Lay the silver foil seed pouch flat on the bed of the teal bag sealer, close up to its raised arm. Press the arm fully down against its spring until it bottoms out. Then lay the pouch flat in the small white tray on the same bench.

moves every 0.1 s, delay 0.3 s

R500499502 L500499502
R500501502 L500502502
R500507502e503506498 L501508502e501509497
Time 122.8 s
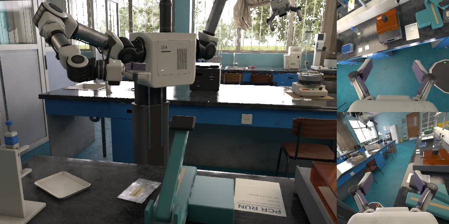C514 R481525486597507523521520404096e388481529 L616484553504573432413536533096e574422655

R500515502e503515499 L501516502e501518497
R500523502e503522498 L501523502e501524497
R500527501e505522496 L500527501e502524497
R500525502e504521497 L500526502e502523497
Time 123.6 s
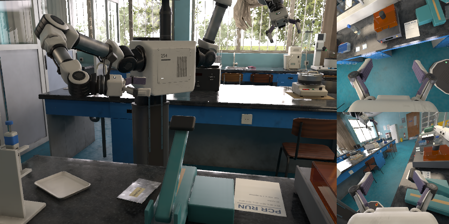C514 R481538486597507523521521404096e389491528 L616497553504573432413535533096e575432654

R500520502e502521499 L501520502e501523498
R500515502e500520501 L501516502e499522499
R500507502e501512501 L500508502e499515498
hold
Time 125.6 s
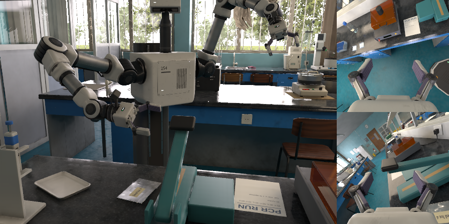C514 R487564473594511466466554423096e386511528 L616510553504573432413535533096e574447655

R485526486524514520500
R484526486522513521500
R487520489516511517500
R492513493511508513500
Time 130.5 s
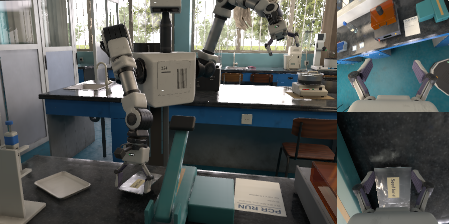C514 R470613455490597476408500538089e451499512 L616510554504573432413535533096e574447655

hold
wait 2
R499498502
R499498503
hold
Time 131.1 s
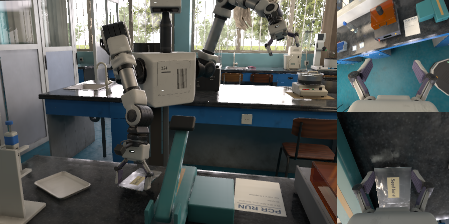C514 R470611455490597476408500538089e451497512 L617510553504573432413535533096e574447655

hold
hold
R501499507499498500500
R502499514498496500500
R504499527498493500500
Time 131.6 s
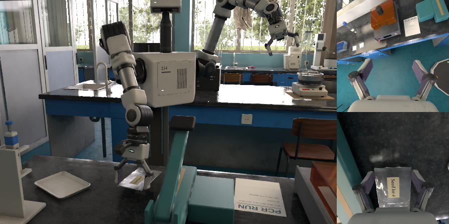C514 R470611455490597476408500538089e451497512 L616510553504573432413535533096e574447655

R506499539498489500500
R510498551499485500500
R513496557500482500500
R516492558500477500500
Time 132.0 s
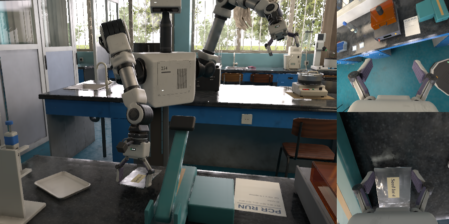C514 R470611460491596474406500533089e450494514 L617510553504573432413535533096e574447655

R518486554499472500500
R518480544498468500500
R518477531497466499500
R517476519496466500500
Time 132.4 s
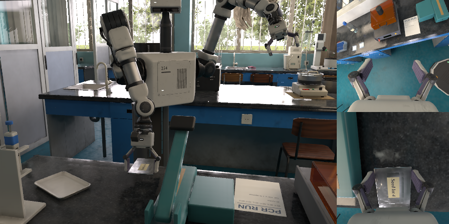C514 R476609481498595470400501509089e450486519 L617510553504573432413535533096e574447655

R518478513496466501500
R524481510496465503500
R529485509496467504500
R529492505498475503500
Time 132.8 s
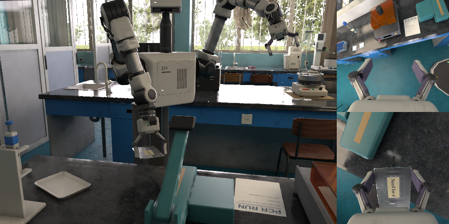C514 R483600494512594468407500464089e449477525 L617510554504573432413535533096e574447655

R526499501501483501500
R524503498503487500500
R523503497503489499500
R524503497503489499500
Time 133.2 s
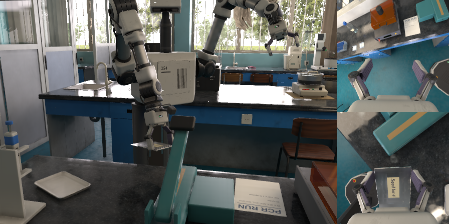C514 R493595498520593471431493428089e457471531 L617510553504573432413535533096e574447655

R537505496503487499500
R554507494503484499500
R568505492503484499500
R571500490502485499500
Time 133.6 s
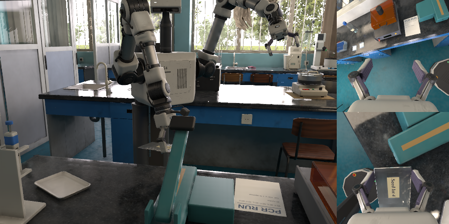C514 R503596497524595479444496417089e467473532 L617510553504573432413535533096e574447655

R569495483501487500500
R564490474500490500500
R550490460500493501500
R532493446500496502500
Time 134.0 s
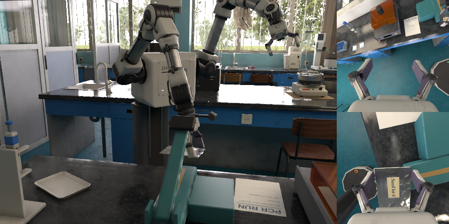C514 R527599494526596488462499407089e489480537 L617510553504573432413535533096e574447655

R510499435
R492503431
R478506434499500499500
R471507439499499499500
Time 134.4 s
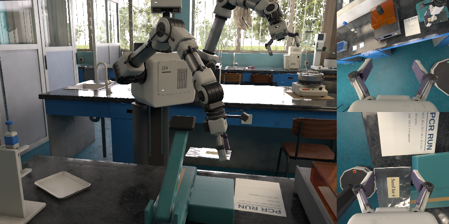C514 R548596480524597493473499404089e498493534 L617510554504573432413535533096e574447655

R469507455499497499500
R469507471499495498500
R479511487499496498500
R492517496
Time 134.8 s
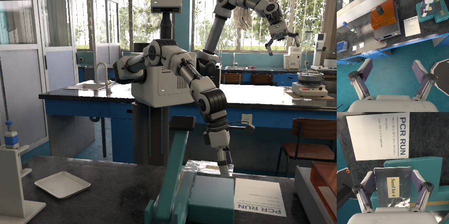C514 R542598454523597494474500403089e491513519 L617510553504573432413535533096e574447655

R500517500
R502512501
R501505501
hold
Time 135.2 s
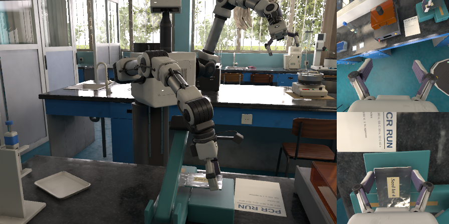C514 R533603446526597495479500402089e485522514 L616510554504573432413535533096e574447655

hold
hold
hold
R499499502500499500510
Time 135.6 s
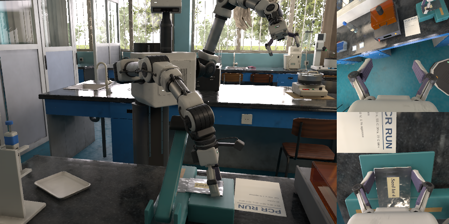C514 R534607445525597495479500402089e486525514 L617510553504573432413535533096e574447655

hold
hold
R499499501
R499497501
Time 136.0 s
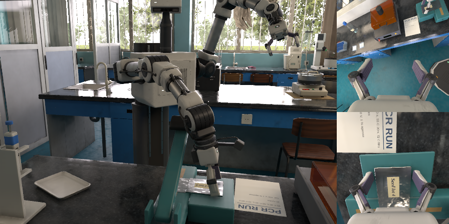C514 R534607445526597495480500402096e486525514 L617510553504573432413535533096e574447655

R498491502
R499481502499499500500
R506468499498494498500
R514458497496489495500
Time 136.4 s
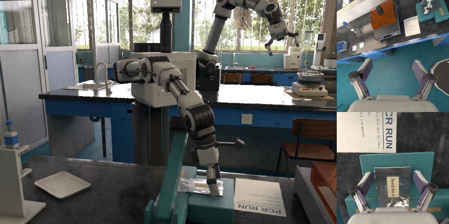C514 R534606445526597495480500402096e486525514 L617510553504573432413535533096e574447655

R521450497491487491500
R522446500487490488460
R517446509485494487460
R507448518485498487460
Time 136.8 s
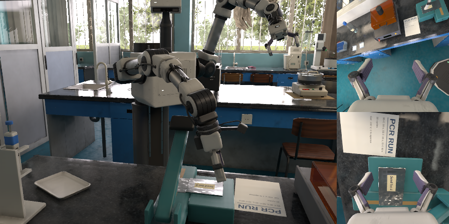C514 R538593444531595493490496401096e486519515 L617510554504573432413535533096e574447655

R495449527485502489460
R484449532485504492460
R472453535485506496460
R462460534485506500500
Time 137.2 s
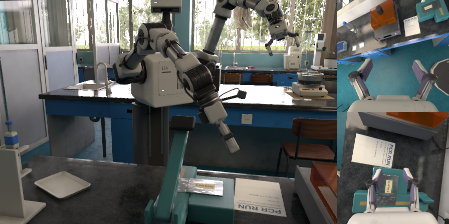C514 R544572448547585477494477403049e483496522 L617510554504573432413535533096e574447655

R454468532485506504500
R448476527486506506500
R445490521487506508500
R449504516488505509500
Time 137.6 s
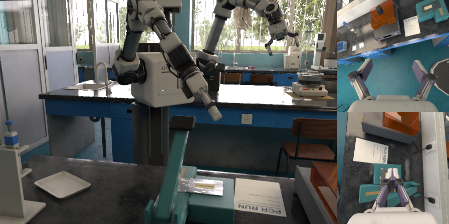C514 R531553461549575455485456411000e471469538 L617510554504573432413535533096e574447655

R464516513491504509500
R482519510494503507500
R495517508
R501513506
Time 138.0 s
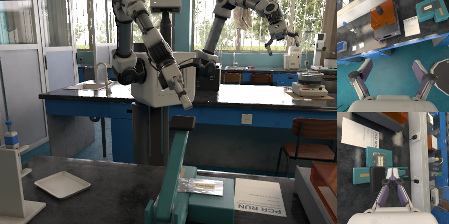C514 R510549468538569438484439422000e455458547 L616510554504573432413535533096e574447655

R501507504
hold
hold
hold
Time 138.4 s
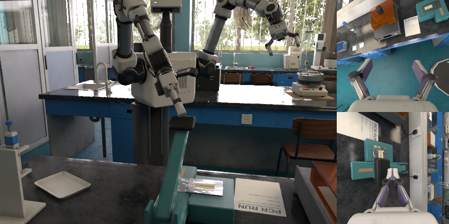C514 R508555471533568435486435425000e456458547 L617510553504573432413535533096e574447655

hold
hold
hold
R499499500
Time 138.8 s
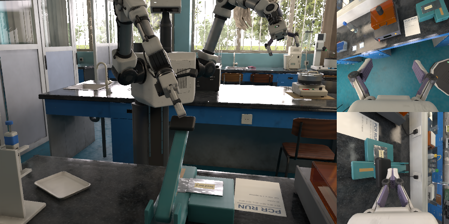C514 R508556471533568435486435425000e457459546 L617510554504573432413535533096e574447655

hold
hold
hold
R500505504
R501513508
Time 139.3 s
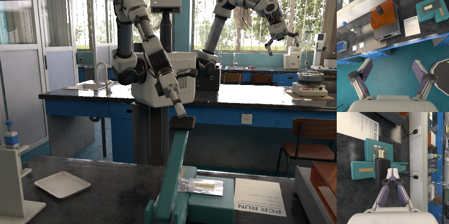C514 R508556471533568435486436425000e457459546 L617510554504573432413535533096e574447655

R502523513
R503531517
R503536518
R503539517
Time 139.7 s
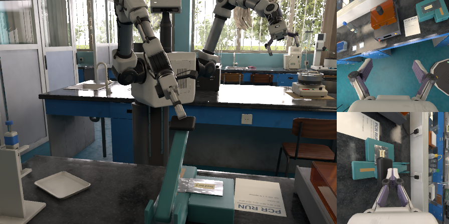C514 R508558472533568435486435425000e458459546 L617510554504573432413535533096e574447655

R502540515
R502539513
R501533510
R500526507
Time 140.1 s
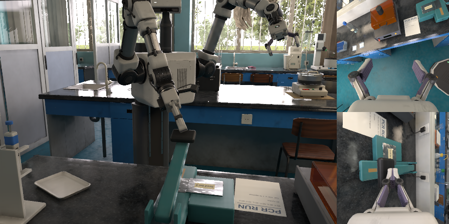C514 R509572478533568435486435425000e468465541 L617510554504573432413535533096e574447655

R499519504
R499514503
R499510501
R499508501
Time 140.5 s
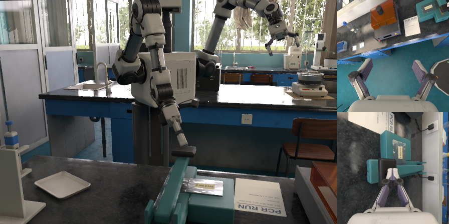C514 R510586482533568435486435425000e477474536 L617510553504573432413535533096e574447655

hold
hold
hold
hold
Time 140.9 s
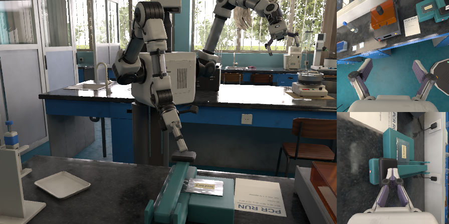C514 R510590483534568435486435425000e479477533 L617510554504573432413535533096e574447655

hold
hold
hold
hold
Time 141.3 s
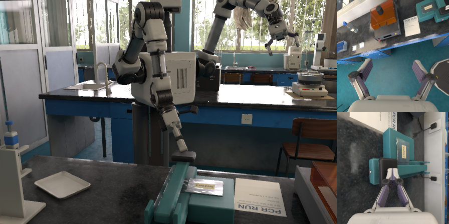C514 R510590483533568434486435425000e479477533 L617510554504573432413535533096e574447655

hold
R499495500
R499485498
R498468495500500500500
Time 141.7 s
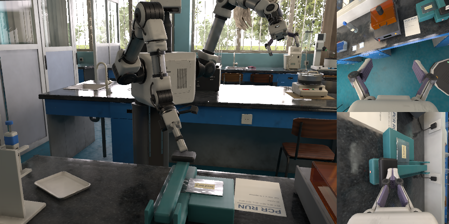C514 R510590483533568434486435425000e479477533 L617510554504573432413535533096e574447655

R497455492
R496448488
R496448483
R495451479
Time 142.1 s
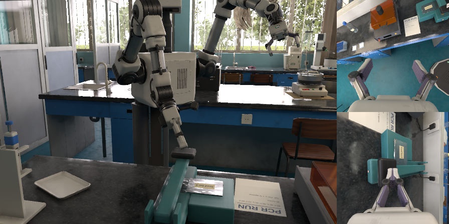C514 R510585481533568435486435425000e475473536 L617510553504573432413535533096e574447655

R497452477501500499500
R507456479503499496500
R520462482506497492500
R533472482509496491500
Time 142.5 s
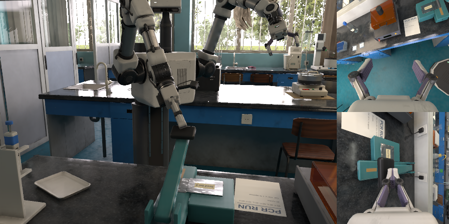C514 R509564475533568435486435425000e462461544 L617510554504573432413535533096e574447655

R541483479511496492540
R544497476513496495540
R542508473514496497540
R535520471514496500540
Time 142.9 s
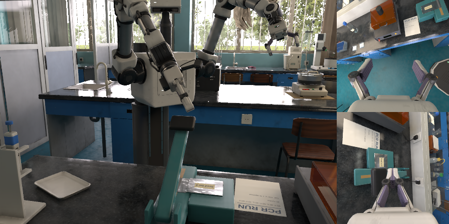C514 R516549467541570442483443419000e458459546 L616509554504573432413536533096e574447655

R529529470513497503540
R521537471513498505540
R513543473514500507520
R502549479515502508500
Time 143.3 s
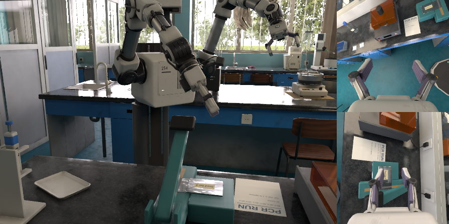C514 R533552456546578459486460409053e471470537 L617510553504573432413535533096e574447655

R492551485516504509500
R484551495516505509500
R480550503515506508500
R485545508511507505500
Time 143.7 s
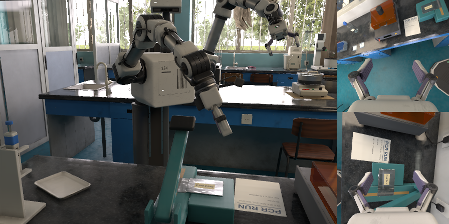C514 R539568445538589477490479403096e481492523 L617510553504573432413535533096e574447655

R491539509506506504500
R497527506502504502500
R500516503
R501507501
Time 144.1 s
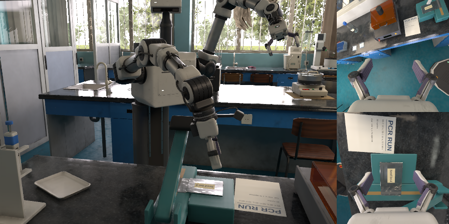C514 R533588445527596494483498401096e483511516 L617510553504573432413535533096e574447655

R500503502500500500500
hold
hold
R499499501
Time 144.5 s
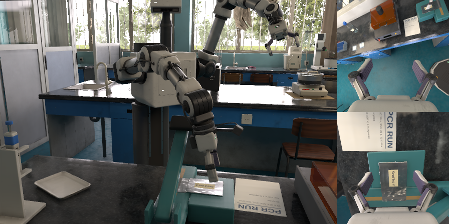C514 R533596446525597495480500402096e484516515 L617510554504573432413535533096e574447655

hold
R500502501
R501507501
R501513501
R502517501
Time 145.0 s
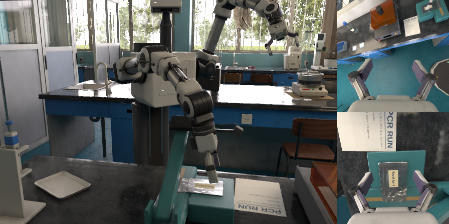C514 R533597446525597495480500402096e485517515 L617510554504573432413535533096e574447655

R502517501
R502514501
R500510502
R500507502
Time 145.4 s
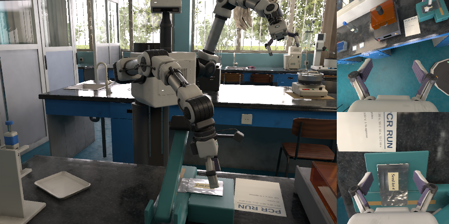C514 R534602445525597495480500402096e485521514 L617510554504573432413535533096e574447655

R499504502
hold
R499499501
hold
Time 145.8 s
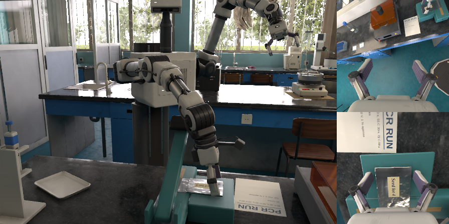C514 R534607446525597495480500402096e486525514 L617510553504573432413535533096e574447655

R499499502500500500485
R499499502
hold
hold
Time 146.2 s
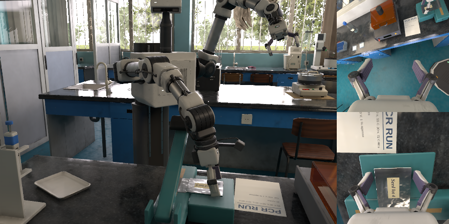C514 R534607445525597495480500402096e486526514 L617510553504573432413535533096e574447655

hold
hold
R499496502500500500490
R498489502
R498484502
